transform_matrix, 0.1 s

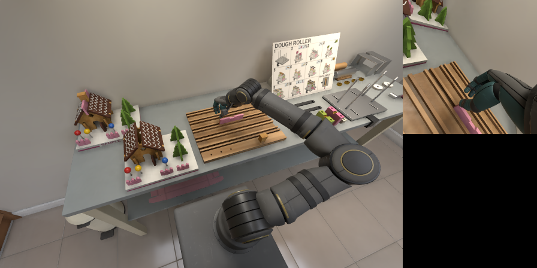R 470 -96 965, 2 3 -100, 97 22 3, 16, tips 13 25 105, 18 53 105, 3 54 105. Base. Head -18 52. Camera 11 135 1469, 59 -19 -79, -31 -95 0
matrix: -0.224 0.974 0.020 0.470 0.974 0.224 0.028 -0.096 0.023 0.025 -0.999 0.965; gripper: 0.016; thumb: 0.013 0.025 0.105; index: 0.018 0.053 0.105; middle: 0.003 0.054 0.105
base: 0.000 0.000 0.000
head: -0.314 0.907

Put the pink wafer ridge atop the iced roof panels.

matrix: -0.051 0.999 0.006 0.477 0.999 0.051 0.003 -0.142 0.003 0.007 -1.000 0.951; index: 0.018 0.054 0.106; middle: 0.003 0.053 0.106
